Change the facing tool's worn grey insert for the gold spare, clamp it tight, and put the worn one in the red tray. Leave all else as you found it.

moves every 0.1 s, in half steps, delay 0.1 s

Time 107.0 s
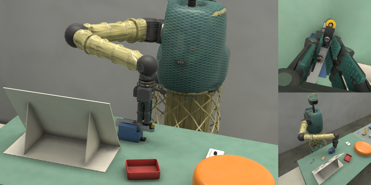C522 R513689653500600500491500400017e432631742

R504500486500404500500
R505500490500408500500
R506500492500424500500e506508494
R505502494500450500500e505512494
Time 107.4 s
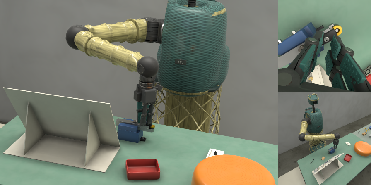C522 R513689650500600500556500417017e434631740

R501502497500474500483
R502498499500490500500
hold
hold
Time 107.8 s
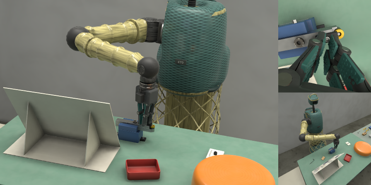C522 R514690650500600500570500429008e434632740

hold
hold
R497498505500544500500
R497498509498586501500
R495500512498600501500e490494509
